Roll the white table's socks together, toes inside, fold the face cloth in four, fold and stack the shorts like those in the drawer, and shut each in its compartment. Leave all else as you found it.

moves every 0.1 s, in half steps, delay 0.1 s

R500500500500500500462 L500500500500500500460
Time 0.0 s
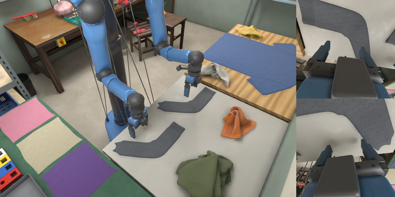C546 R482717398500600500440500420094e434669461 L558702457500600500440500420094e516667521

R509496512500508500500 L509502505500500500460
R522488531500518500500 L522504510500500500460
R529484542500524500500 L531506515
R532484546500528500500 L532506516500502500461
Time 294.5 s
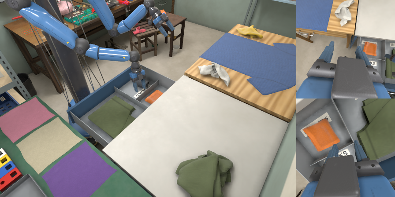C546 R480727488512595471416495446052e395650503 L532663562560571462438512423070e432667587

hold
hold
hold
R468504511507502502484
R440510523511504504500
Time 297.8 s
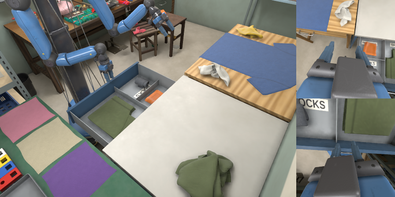C546 R426720507512598488463493407036e341672503 L532662562560571462438512423070e432667587

R480498507494472502500
R479500509495470504500
R479500509497470502500
R479500509496472501500
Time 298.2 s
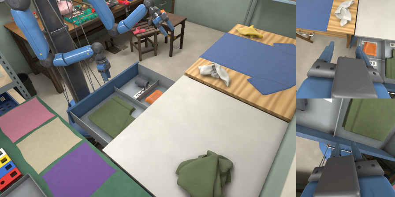C546 R421720509513598486489488401036e335672502 L532662562560571462438512423070e432667587

R479500509496472501500
R479500509494470502500
R479498509494470502500
R479498509496470501500
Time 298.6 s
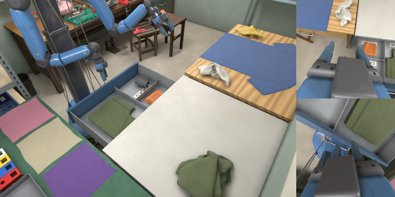C546 R417719511515598486508484402036e331672501 L532662562560571462438512423070e432667587

R479500509496472501500
R479502509494472502500
R479510509495470504500
R483518511495470504500
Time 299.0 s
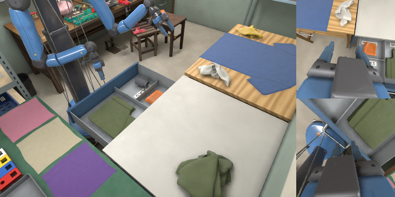C546 R412720513517597485531481407036e326672499 L532662562560571462438512423070e432667587

R483524511495472504500
R481524512495472504500
R481524512494472505500
R481524512492472503500
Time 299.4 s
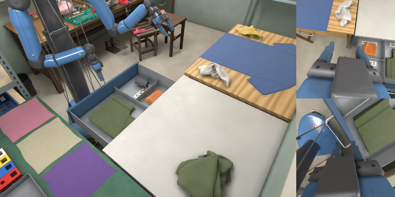C546 R408725515518597485551478417036e322671498 L532662562560571462438512423070e432667587

R483524511494472502500
R481524512495470504500
R480522510495470504500
R484524509495474504500
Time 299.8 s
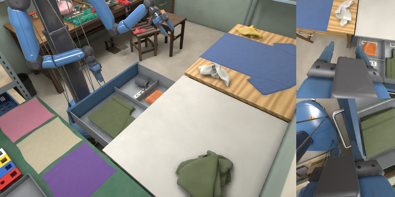C546 R404731518518597485569476432036e320671496 L532662562560571462438512423070e432667587

R492528506497484502500
R498528501
R502518499
hold
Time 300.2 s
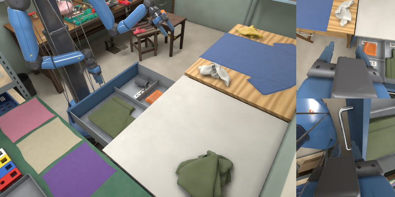C546 R402736518519597485576476440036e319670495 L532662562560571462438512423070e432667587

hold
hold
R502526496
R507556492
R510564493
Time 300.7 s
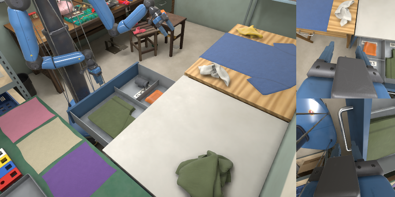C546 R403739518519597485576476439036e319670495 L532662562560571462438512423070e432667587

R508558494 L500500500
R505536496
hold
hold
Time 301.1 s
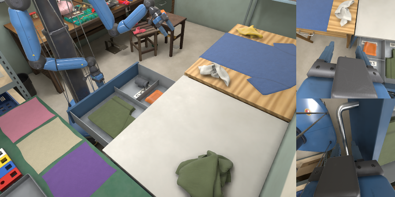C546 R404751517519597485576476439036e322671497 L532662562560571462438512423070e432667587

hold
R500500500500502500464
R500500500
R500498500500500500500
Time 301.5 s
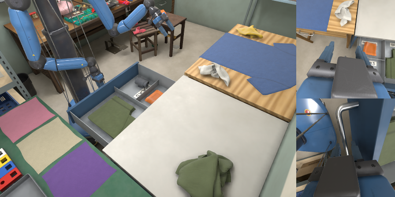C546 R404751517519597485575476439036e322671497 L532662562560571462438512423070e432667587

hold
hold
hold
hold
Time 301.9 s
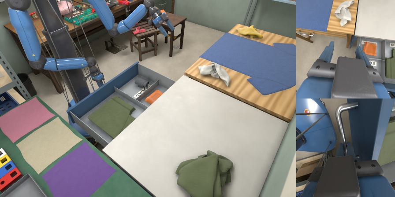C546 R405751517519597485576476439012e322671497 L532662562560571462438512423070e432667587

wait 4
B501500500
B502500500
B503500500
B505500500
B506500500
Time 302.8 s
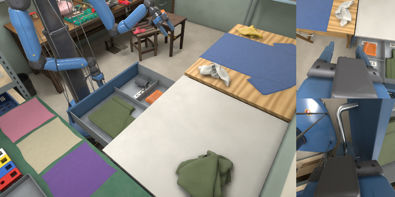C546 R405751517519597485576476439012e323671496 L533662561560570462438512423070e432667586

B507499500
B508499500
B509500500
B510500500
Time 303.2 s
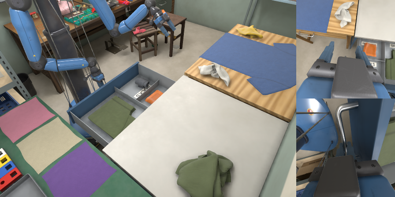C546 R405751516517597486576478439012e325671494 L535662560560570462438512423070e434667584

B510499500
R516500488 B510499501
B510500501
B510500500
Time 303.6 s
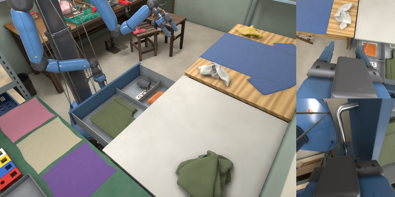C546 R409751513517598486576478439012e328671491 L538662557560570462438512423070e437667582

B510500500
B510500500
B510499500
B510499500
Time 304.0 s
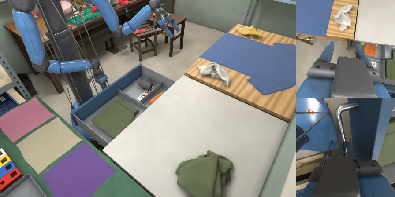C546 R412751510517598486576478439012e332671489 L542662555560570462438512423070e441667579

B510500501
B509500500
B508500500
B507500500
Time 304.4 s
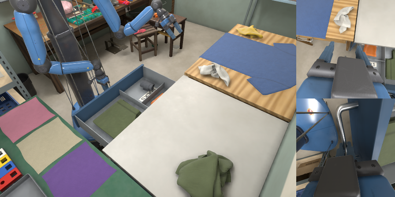C546 R416751508517598486576478439012e335671486 L545662552560570462438512423070e444667576

B506500500
B505499500
B504500500
hold
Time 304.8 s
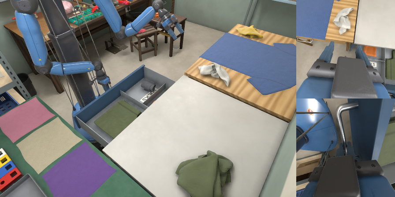C546 R418751506517598486576478439012e337671484 L547662550560570462438512423070e446667575

B501500500
hold
B501500501
B502500500
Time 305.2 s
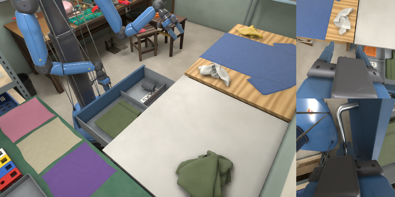C546 R418751506517598486576478439012e338671484 L547662550560570462438512423070e447667574

B504500500
B505500500
B506500500
B507499500
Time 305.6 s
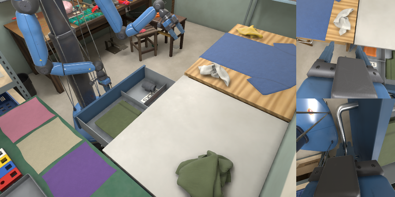C546 R419751505517598486576478439012e339671483 L549662549560570463438512423070e448667573

B508499500
B508500500
B509500500
B510500501
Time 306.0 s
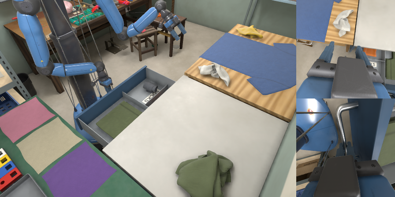C546 R422751502517598486576478439012e341671481 L551662547560570463438512423070e451667571

B510499501
B510499500
B510500500
B510500500
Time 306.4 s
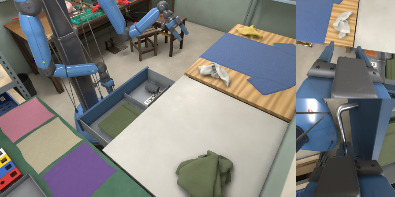C546 R425751499517598486576478439012e345671478 L555662544560570463438512423070e454667568

B510500500
B510500500
B509500501
B508499501
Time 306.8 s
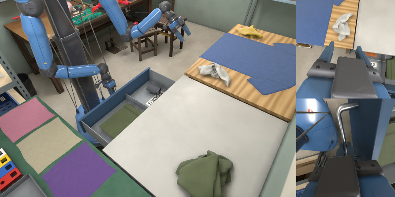C546 R429751497517598486576478439012e348671475 L558662542560570463438512422070e458667566

B507499500
B506500500
B504500500
B503500500
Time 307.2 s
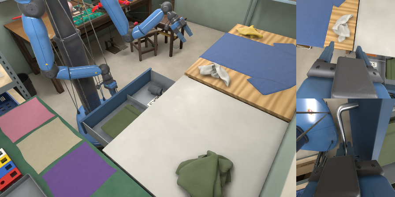C546 R431751495517598486576478439012e351671473 L561662540561570463438512422070e460667564

B503500500
hold
hold
B501500500
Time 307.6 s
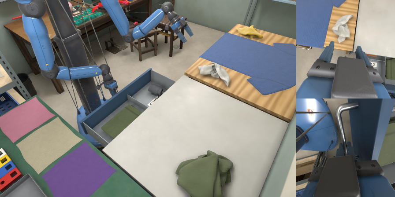C546 R432751494517598486576478439012e352671472 L561662539560570463438512422070e461667563

B503500500
B504500500
B505500500
B507500500
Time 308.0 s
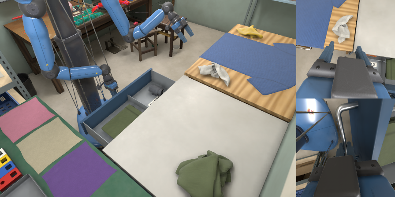C546 R433751494517598486576478439012e352671472 L562662539561570463438512422070e462667562

B508499500
B508499501
B509500501
B510500500
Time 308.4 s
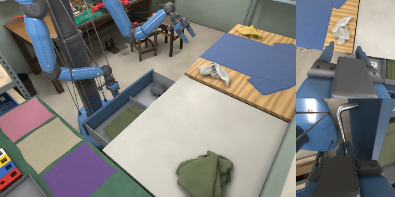C546 R435751491517598486576478439012e355671469 L565662537561570463438512422070e464667560

B510500500
B510500500
B510500500
B510499500
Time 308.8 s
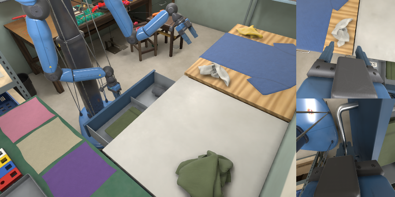C546 R439751488517598486576478439012e358671467 L568662534561570463438512422070e468667558

B510499501
B509500501
B509500500
B508500500
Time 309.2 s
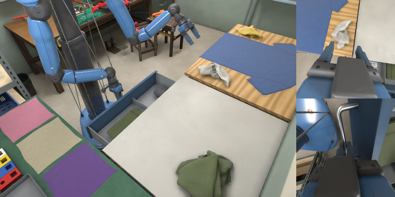C546 R442751486517598486576478439012e362671464 L572662531561570463438512422070e471667555

B508500500
B506500500
B505499500
B504499500
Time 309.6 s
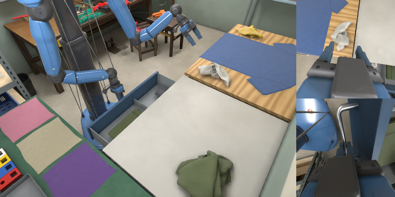C546 R445751484517598486576478439012e364671462 L574662529561570463438512422070e474667553

B503500500
hold
B501500500
hold
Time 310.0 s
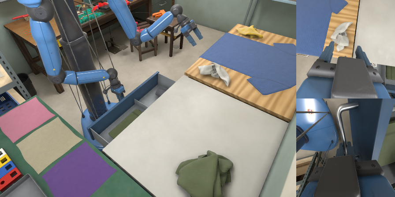C546 R445751483517598486576478439012e365671461 L575662529561570463438512422070e474667552

B503500500
B504500500
B506500500
B507500501
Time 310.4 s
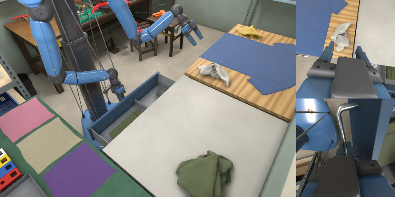C546 R446751482517598486576478439012e366671460 L576662528561570463438512422070e475667552

B508500501
B508500500
B509499500
B509499500
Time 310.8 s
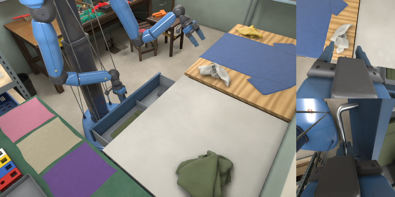C546 R449751480517598486576478439012e370671457 L579662526561570463438512422070e479667549

B510500500
B510500500
B510500501
B510500501
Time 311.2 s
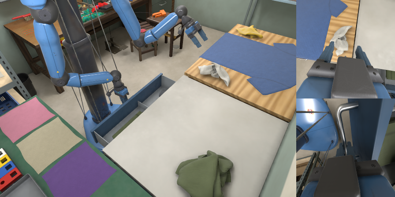C546 R452751477517598486576478439012e372671455 L582662523561570463438512422070e481667547

B510500500
B509499500
B508499500
B507500500
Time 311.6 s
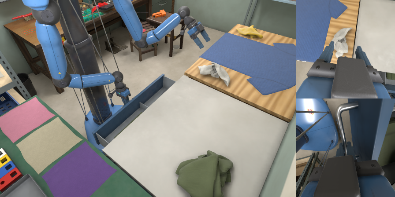C546 R456751475517598486576478439012e376671453 L585662521561570463439512422070e485667544

B506500500
B505500500
B504500500
B503500500
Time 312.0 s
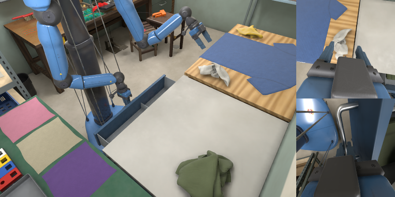C546 R458751473517598486576478439012e378671451 L587662519561570463439512422070e487667542

hold
hold
hold
R513500490496500495500
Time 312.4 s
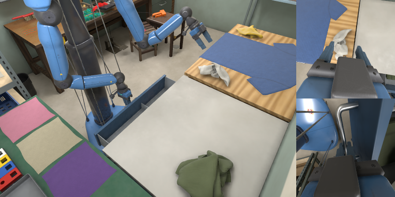C546 R458751473517598486576478439012e378671450 L588662519561570463439512422070e487667542

R524502482492500489500
R535502474487500482500
R542502469486500481500
R543502468487500482500
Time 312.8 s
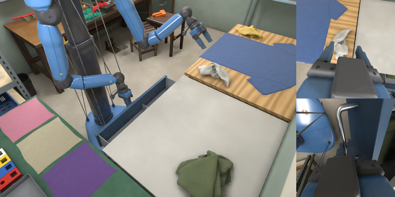C546 R461751471523596481575471440012e378671450 L588662519561570463439512422070e487667542

R543502468487500482500
R542502466487500482500
R544500465487500482500
R544500465487500482500
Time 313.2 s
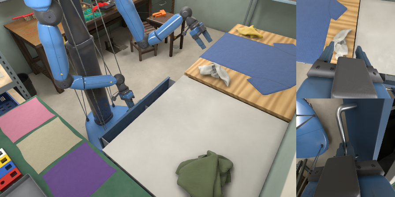C546 R467751466532591474571459443012e379671451 L588662519561570463439512422070e487667542

R544500465488500484500
R542500466486502485500
R542498466486502485500
R541498467490500487500
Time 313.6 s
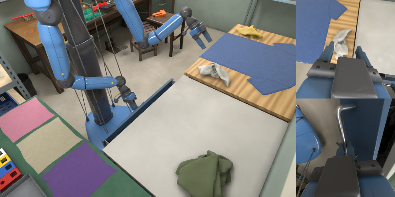C546 R473751461540586467567448447012e380671452 L588662519561570463439512422070e487667542

R539498469492500489500
R537498470493500490500
R536498471494500492500
R536498471493502490500
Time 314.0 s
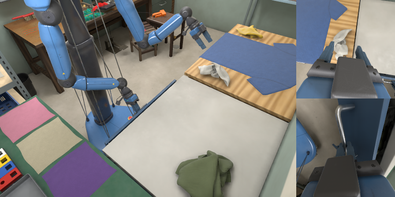C546 R478751457544582465564443449012e382672453 L588662519561570463439512422070e487667542

R536498471493502490500
R534498475
R529498479
R526498481
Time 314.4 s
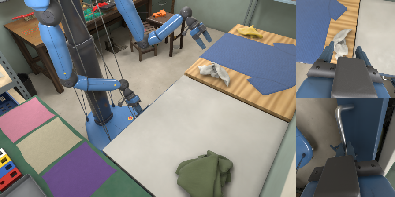C546 R482751454547580463563440450012e384672454 L588662519561570463439512422070e487667542

R527498480
R527498480
R526498481
R522498483
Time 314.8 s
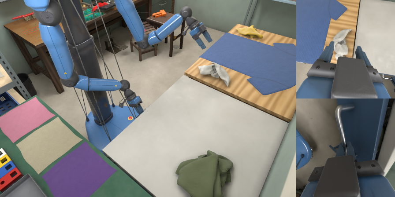C546 R484751452547580463563440450012e386672455 L588662519561570463439512422070e487667542

hold
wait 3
R521498484
R524498482496502495500
R526498481
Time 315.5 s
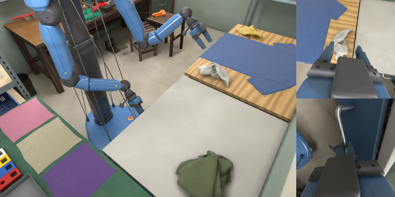C546 R484751451547580463563440450012e386672455 L588662519561570463439512422070e487667542

R526496481
R526496481496502495500
R527496480
R526496481
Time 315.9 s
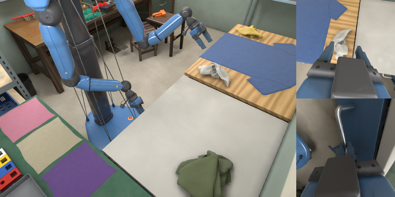C546 R486751450547580463562440450012e387672455 L588662519561570463439512422070e487667542

R526496481495502494500
R526496481
R526494481
R526494481
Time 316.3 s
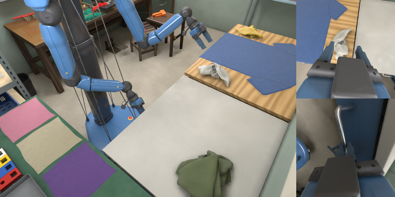C546 R488751449548579462562439450012e388672456 L588662519561570463439512422070e487667542

R527494480
R502502496500500500500
hold
hold
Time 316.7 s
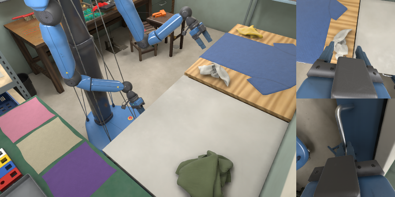C546 R488751449547579462562439450012e389672456 L588662519561570463439512422070e487667542

R502502496
hold
hold
R502500499500500500500
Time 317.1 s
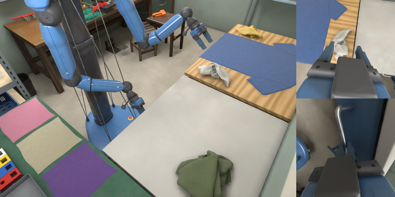C546 R488751449547579462562439450012e388672455 L588662519561570463439512422070e487667542

hold
hold
hold
hold
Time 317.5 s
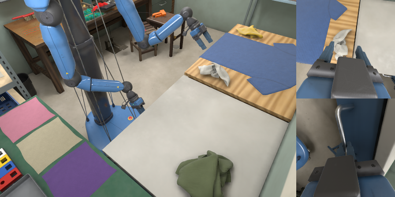C546 R488751449547579462562439450012e388672455 L588662518561571463438512422070e487667542

R500500500
hold
hold
hold
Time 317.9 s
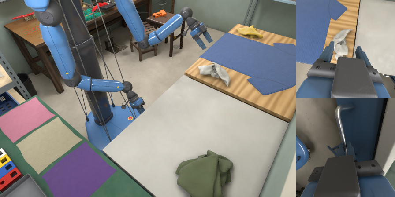C546 R488751449547579462562439450012e388672456 L588662518561571463439512422070e487667542

R500500500500500500524
hold
hold
hold
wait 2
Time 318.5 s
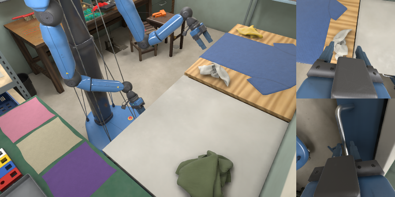C546 R488751449547579462562439450036e388672456 L588662518561571463439512422070e487667542

hold
hold
R495492504 L499500498
R484472512 L495500494
R474456519 L490498490
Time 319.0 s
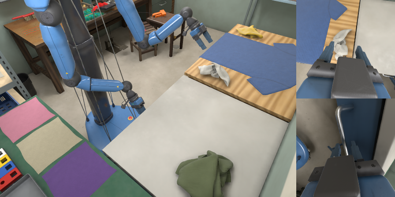C546 R487749449547579462562439450036e388672455 L588663518561571463439512422070e487667542

R470450523 L488498487
R471454521 L489500488
R484474512 L494500495
hold
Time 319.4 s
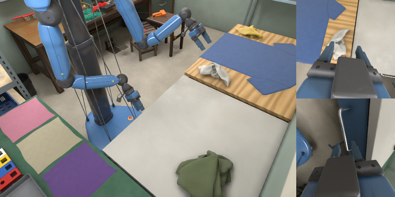C546 R481739454548579462562439450036e380671453 L586662516561570463439512422070e486667541

hold
hold
hold
R497470492506508498514 L486504475501506504480
